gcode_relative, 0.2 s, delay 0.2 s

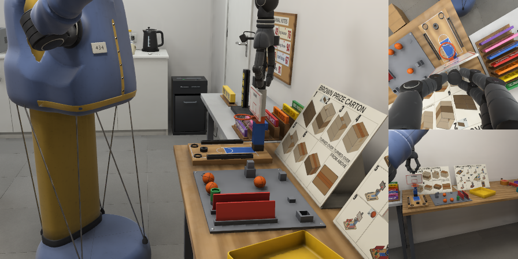R 788 75 269, 2 -1 -100, -9 100 -1, 22, tips 0 -22 176, 15 22 178, -15 21 178. Base. Camera 1294 -1224 534, -49 82 -31, 86 52 2

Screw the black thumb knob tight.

G91 G1 X0.0 Y0.0 Z0.0 A0.0 B0.0 C-0.5 S6.9
